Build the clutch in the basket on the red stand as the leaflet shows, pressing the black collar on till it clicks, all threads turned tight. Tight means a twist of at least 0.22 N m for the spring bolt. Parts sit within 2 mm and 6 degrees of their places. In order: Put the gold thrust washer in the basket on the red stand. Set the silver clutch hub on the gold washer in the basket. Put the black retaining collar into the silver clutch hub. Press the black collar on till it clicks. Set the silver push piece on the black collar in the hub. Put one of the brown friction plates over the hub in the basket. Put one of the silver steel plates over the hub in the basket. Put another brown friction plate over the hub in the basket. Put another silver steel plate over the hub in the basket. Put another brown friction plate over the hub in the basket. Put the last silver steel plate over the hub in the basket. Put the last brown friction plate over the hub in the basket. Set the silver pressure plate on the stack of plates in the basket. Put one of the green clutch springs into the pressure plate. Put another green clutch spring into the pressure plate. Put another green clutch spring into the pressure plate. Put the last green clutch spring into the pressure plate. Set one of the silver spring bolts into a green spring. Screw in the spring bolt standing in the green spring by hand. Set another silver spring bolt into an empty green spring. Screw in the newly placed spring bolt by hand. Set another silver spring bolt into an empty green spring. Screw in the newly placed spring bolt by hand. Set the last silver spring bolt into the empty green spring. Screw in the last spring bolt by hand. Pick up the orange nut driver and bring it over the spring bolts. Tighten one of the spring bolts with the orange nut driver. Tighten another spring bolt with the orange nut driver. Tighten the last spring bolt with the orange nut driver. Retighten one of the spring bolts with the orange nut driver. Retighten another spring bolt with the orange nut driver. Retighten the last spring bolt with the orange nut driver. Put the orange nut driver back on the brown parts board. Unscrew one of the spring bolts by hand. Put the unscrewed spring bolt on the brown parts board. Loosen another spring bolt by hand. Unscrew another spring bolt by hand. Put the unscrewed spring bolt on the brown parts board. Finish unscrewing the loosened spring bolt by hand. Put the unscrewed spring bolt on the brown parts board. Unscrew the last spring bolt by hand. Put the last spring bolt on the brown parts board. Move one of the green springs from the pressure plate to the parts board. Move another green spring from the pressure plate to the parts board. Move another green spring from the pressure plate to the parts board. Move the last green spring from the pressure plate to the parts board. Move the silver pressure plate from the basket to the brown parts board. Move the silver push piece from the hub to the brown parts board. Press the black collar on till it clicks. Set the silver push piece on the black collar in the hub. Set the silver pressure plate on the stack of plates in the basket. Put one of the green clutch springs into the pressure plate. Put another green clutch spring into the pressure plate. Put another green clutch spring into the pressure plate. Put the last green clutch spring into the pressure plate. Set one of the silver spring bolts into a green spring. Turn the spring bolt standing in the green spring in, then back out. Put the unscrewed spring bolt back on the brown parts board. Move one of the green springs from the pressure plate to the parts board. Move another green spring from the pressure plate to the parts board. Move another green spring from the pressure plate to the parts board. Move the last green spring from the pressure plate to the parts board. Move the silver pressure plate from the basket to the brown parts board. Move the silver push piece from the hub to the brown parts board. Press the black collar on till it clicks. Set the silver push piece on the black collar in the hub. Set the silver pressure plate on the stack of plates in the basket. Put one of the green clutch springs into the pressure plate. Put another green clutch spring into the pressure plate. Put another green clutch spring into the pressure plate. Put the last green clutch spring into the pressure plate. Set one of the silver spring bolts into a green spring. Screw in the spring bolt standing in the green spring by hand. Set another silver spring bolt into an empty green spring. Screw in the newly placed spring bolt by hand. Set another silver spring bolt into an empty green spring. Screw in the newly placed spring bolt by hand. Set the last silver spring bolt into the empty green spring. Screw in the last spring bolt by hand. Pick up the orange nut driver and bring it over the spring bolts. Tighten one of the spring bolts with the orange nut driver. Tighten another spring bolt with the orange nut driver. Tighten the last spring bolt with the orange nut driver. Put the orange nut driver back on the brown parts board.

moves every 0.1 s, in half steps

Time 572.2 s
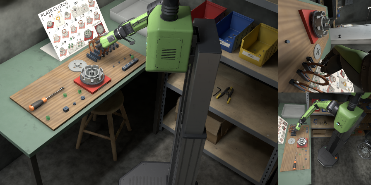C543 R458833707444567549433498426001t515537625i524553626m506553626r490541566e554754690

Rt502518493i498491496m499494496r500500497
R500498500500500500500t502522491i497490495m499491495
R500490500500498498500r500500497
R498480502498496494500i497489496r500500497
R496472502496494492500
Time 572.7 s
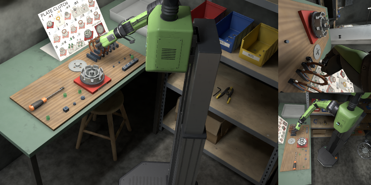C543 R458832708444568548434499425000t515540624i523552626m506553625r490541562e553751692

R494468502495494490500i498488495r500500497
R492464504491496486500
R490460509487500483500m500492496r500501497
R491460511483500483500
R493464510483500483500
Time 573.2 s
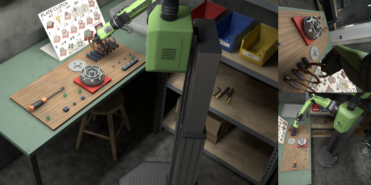C543 R456823709452579539436500423000t515540624i524551625m506553625r490541558e544734699

R492468508483500481500i497490496r500501498
R492472506485498481500
R494476502489492485500
R500482500495486488500
R508490498504476496500
